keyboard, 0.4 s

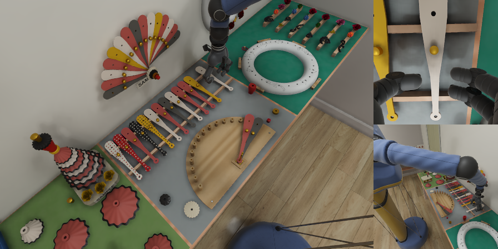R 91 791 740, 0 100 0, 75 0 67, 40, tips 0 -32 158, 15 31 160, -15 30 160. Base. Camera 1590, -6 86 51, 100 8 0

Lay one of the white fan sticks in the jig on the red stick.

> w1
